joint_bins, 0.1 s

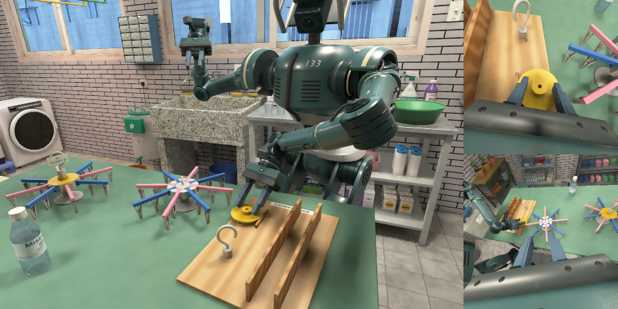R joints 22 69 39 132 -65 97 7, 310 -289 391, 56 56 -61, 71 -71 0, 30. L joints 84 23 -120 124 -158 90 121, 427 78 39, 74 5 -67, 7 -100 0, 49. Torso joints 320. Base. Camera 896 559 462, -61 -70 -37, -74 67 -4

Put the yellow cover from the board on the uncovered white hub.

128 128 128 128 128 128 128 70 128 128 128 128 128 128 128 25 128 128 128 128
